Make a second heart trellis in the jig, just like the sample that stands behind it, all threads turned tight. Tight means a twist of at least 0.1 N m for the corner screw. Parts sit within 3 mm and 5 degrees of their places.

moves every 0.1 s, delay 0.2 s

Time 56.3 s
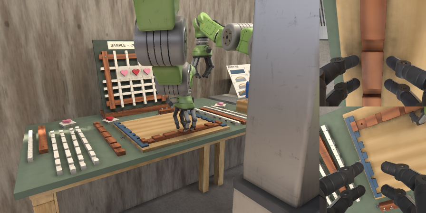C514 R555527522500600500402500478022t518480646i518519647m482519647r482481647e573486450 L527580480500600500452500588035t518525646i518474646m482474646r482525646e510517404

L444492484500485500500t500497500i500506499m500505499r500495499
L439497482499482500500t500487496i500519493m500519494r500481494
L438499482499479500500t500501500i500501500m500500501r500500501
L437500482499478501500t500493498i500510497m500509497r500491497
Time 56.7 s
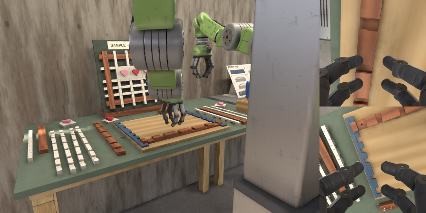C514 R555527521500600500402500478022t518480646i518519647m482519647r482481647e573486450 L511573476500600500440500580024t518520646i518480646m482479646r482520646e503520399

L437500482499477501500t500506502i500491503m500492503r500509503
L437500482500476501500t500503502i500493502r500506502
L437500482500475501500i500492503
L437500481500475500500
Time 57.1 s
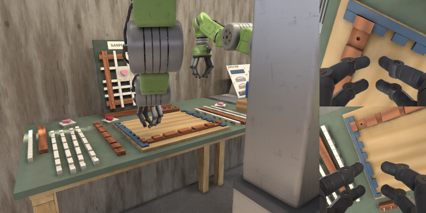C514 R554527522500600500402500478022t518480646i518519647m482519647r482481647e573486450 L485573469501600500419501558009t518514645i518489644m482487644r482512644e494522393

L438500481499475500500t500501500
L438499482500474501500
L438499482500475501500
L438499482500475501500
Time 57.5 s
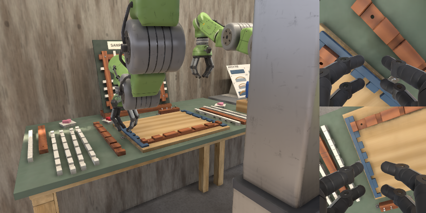C514 R554527521500600500402500478022t518480646i518519647m482519647r482481647e573486450 L456573461501600500402501521022t518519647i518481647m482481646r482519647e483523390

L438500482499476501500
L438499482500477501500
L439499482500479501500
L440499483500480501500
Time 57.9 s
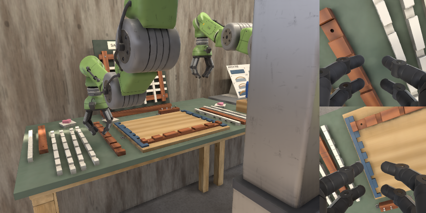C514 R554527521500600500402500478022t518480646i518519647m482519647r482481647e573486450 L434573455501600500400501490023t518520647i518481647m482481646r482519647e475521390

L442500484500482501500
L449502485500485501500
L458506487500489501500
L470510491500493501500
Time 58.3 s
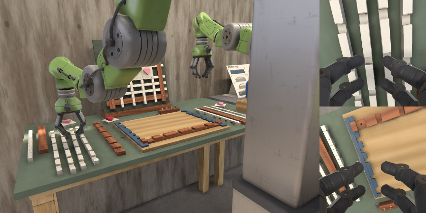C514 R554527521500600500402500478022t518480646i518519647m482519647r482481647e573486449 L409574448501600500407501462023t518520647i518481647m482481646r482519647e462516392

L481512494
L492508497501499501500
hold
hold
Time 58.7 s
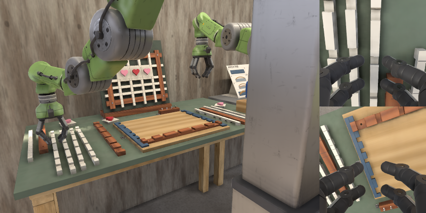C514 R554527521500600500402500478022t518480646i518519647m482519647r482481647e573486449 L395578444501600499412501452023t518520647i518481647m482481646r482519647e453511394

L502499500500500501500
hold
hold
L501499499
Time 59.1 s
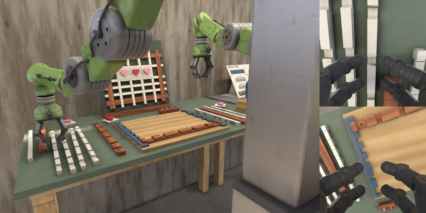C514 R554527521500600500402500478022t518480646i518519647m482519647r482481647e573486449 L394579444500600500413500451023t518520647i518481647m482481646r482519647e453512393

hold
L502504498
L503513498
L503518498
L502517498
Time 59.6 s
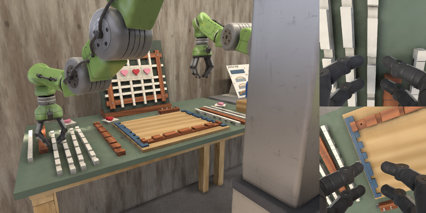C514 R554527521500600500402500478022t518480646i518519647m482519647r482481647e573486449 L395580444500600500413500451023t518520647i518481647m482481646r482519647e453512393

L501513499
L501509499
L501505499t500495500i500505500m500504500r500495500
L501502499
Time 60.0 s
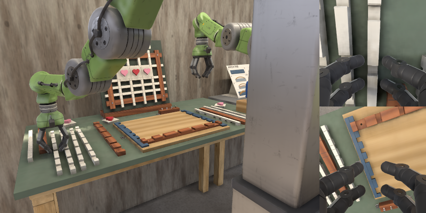C514 R554527521500600500402500478022t518480646i518519647m482519647r482481647e573486449 L395587444500600500413500451023t518520647i518481647m482481646r482519647e453513394

L501500499t500495500i500506500m500504500r500495500
Lt500495500i500505500m500504500r500495500
Lt500499500i500502499m500501500r500499500
Lt500492496i500514494m500512495r500487494
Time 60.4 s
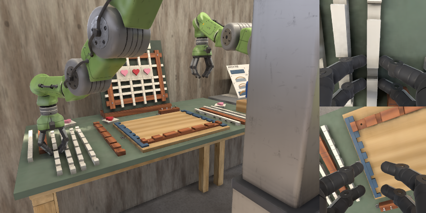C514 R554527521500600500402500478022t518480646i518519647m482519647r482481647e573486449 L395588444500600500413500451014t518515647i518485647m482484646r482515647e453513394

Lt500484492i500525488m500523489r500476488
Lt500482491i500527486m500525487r500474486
L501499499
L501498499i500526486m500525487r500475487
L501497499t500482491
L501491499i500527486r500474487
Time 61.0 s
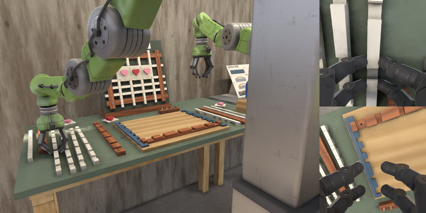C514 R554527521500600500402500478022t518480646i518519647m482519647r482481647e573486449 L395588444500600500413500451010t518513646i518487646m482487645r482513646e453513394

L501482499
L505474501500502500500
L513468503500505500500
L526472508500512499500
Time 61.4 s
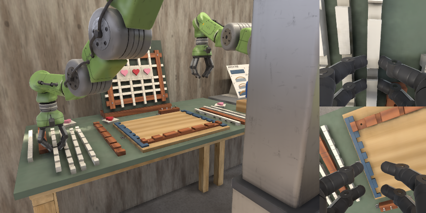C514 R554527521500600500402500478022t518480646i518519647m482519647r482481647e573486449 L395584444500600500413500451010t518513646i518487646m482487645r482513646e453513393

L540481514500521498500
L548491517500528497500
L548496517501531497500
L546499517501532496500
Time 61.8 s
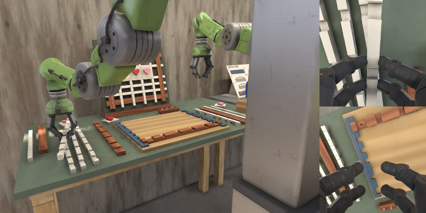C514 R554527521500600500402500478022t518480646i518519647m482519647r482481647e573486449 L407574448501600501404501471010t518513646i518487646m482487645r482513646e459515393

L544500516500532496500
L542500515500532497500
L541499515500532497500
L542499515499532496500
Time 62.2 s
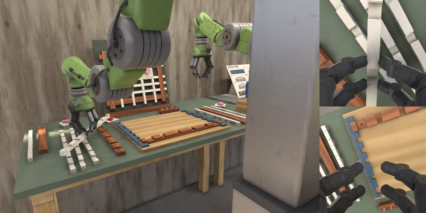C514 R554527521500600500402500478022t518480646i518519647m482519647r482481647e573486450 L426574455505600499401505516010t518513646i518487646m482487645r482513646e468517394

L542499515499532496500
L543499515499531497500
L545500516499531497500
L544499516499528498500
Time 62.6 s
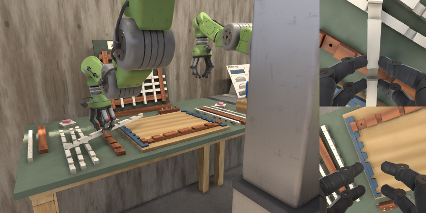C514 R554527521500600500402500478022t518480646i518519647m482519647r482481647e573486450 L445574463509599494423510562010t518513646i518487646m482487645r482513646e476516398

L541499515499523498500
L535499512499517498500
L528499509499510498500
L518499505500505499500
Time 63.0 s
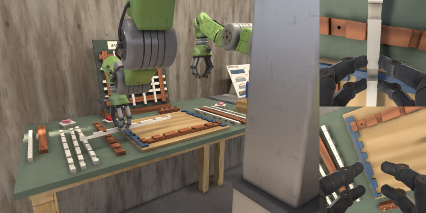C514 R554527522500600500402500478022t518480646i518519647m482519647r482481647e573486450 L462574469508599489448514584010t518513646i518487646m482487645r482513646e482514402

L508499501
hold
hold
hold
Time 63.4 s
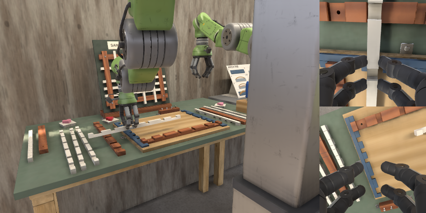C514 R555527522500600500402500478022t518480646i518519647m482519647r482481647e573486450 L467574471508599488452514587010t518513646i518487646m482487645r482513646e484514404

hold
hold
L499500499
hold
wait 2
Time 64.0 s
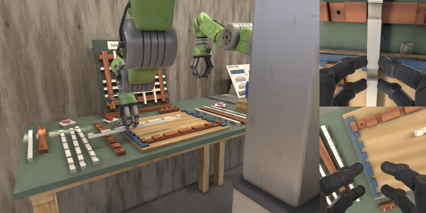C514 R554527522500600500402500478022t518480646i518519647m482519647r482481647e573486450 L466574471509599489452514587010t518513646i518487646m482487645r482513646e484514404

B502497500
B507489500
B514478500
B521467501
B527457501
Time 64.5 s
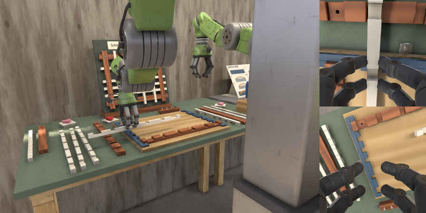C514 R555526522500600500402500478022t518480646i518519647m482519647r482481647e574486451 L467574472509599489452514587010t518513646i518487646m482487645r482513646e484514405

B532449501
B535445500
Lm500526486 B535444501
B534447501
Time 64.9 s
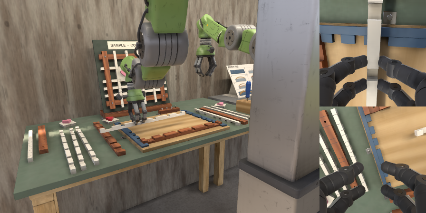C514 R564527540500600500402500478022t518480646i518519647m482519647r482481647e583486469 L476574489509599489452514586010t518513646i518487646m482487645r482513646e494514423

B531451501
B526459500
B520468500
B513479500
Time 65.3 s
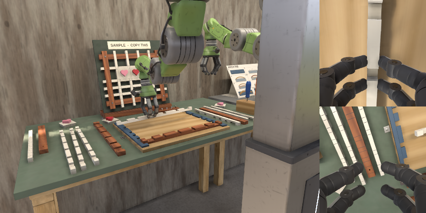C514 R577527564500600500402500478022t518480646i518519647m482519647r482481647e595486491 L489574513508599488452514586010t518513646i518487646m482487645r482513646e506514445

B506490500
hold
hold
hold
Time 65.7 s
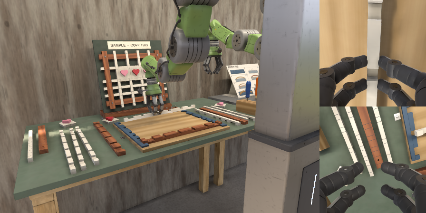C514 R582527574500600499402500478022t518480646i518519647m482519647r482481647e600486501 L494574523508599488452514586010t518513646i518487646m482487645r482513646e511514455

hold
hold
hold
hold
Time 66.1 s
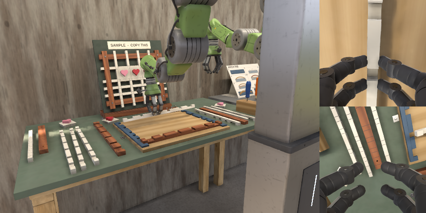C514 R581526572500600500403500478022t518480646i518519647m482519647r482481647e600486501 L493574521509599489452514586010t518513646i518487646m482487645r482513646e511514455

hold
hold
hold
L499507499
